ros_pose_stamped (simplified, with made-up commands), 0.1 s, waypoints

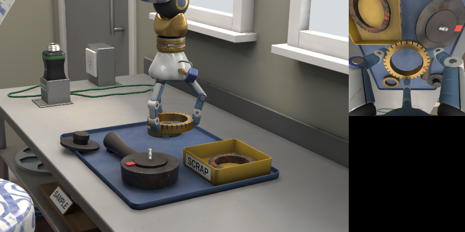R 558 67 106, 1 1 -100, -83 56 0, 90, tips 0 -54 146, 46 26 146, -45 26 146. Camera -73 -945 481, 51 81 -30, 85 -53 1
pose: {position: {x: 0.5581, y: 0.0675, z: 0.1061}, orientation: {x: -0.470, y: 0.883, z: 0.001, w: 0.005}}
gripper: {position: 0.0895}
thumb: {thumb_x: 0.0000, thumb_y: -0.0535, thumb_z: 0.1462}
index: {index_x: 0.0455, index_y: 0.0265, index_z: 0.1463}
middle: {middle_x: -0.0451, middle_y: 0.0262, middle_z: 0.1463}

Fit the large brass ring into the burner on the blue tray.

pose: {position: {x: 0.5324, y: 0.0490, z: 0.1065}, orientation: {x: -0.498, y: 0.867, z: -0.002, w: 0.002}}
gripper: {position: 0.0746}
thumb: {thumb_x: 0.0000, thumb_y: -0.0180, thumb_z: 0.1375}
index: {index_x: 0.0000, index_y: 0.0001, index_z: 0.1275}
middle: {middle_x: 0.0006, middle_y: 0.0000, middle_z: 0.1285}
